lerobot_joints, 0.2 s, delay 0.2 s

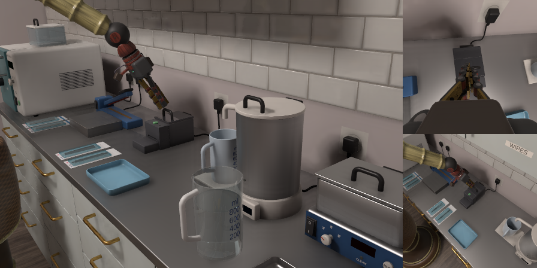R joints 76 13 29 81 8 28 -33, 230 -707 152, 18 -44 -88, -77 -62 15, 0. Torso joints 191. Camera -1098 -1046 519, 93 14 -34, 14 -99 -4
{"j1.pos": 75.7, "j2.pos": 13.2, "j3.pos": 29.5, "j4.pos": 81.5, "j5.pos": 8.2, "j6.pos": 27.6, "j7.pos": -33.1, "grip.pos": 0, "t1.pos": 191.3}

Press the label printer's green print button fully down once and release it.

{"j1.pos": 78.5, "j2.pos": 10.7, "j3.pos": 32.2, "j4.pos": 84.7, "j5.pos": 13.7, "j6.pos": 23.9, "j7.pos": -40.6, "grip.pos": 0, "t1.pos": 191.3}
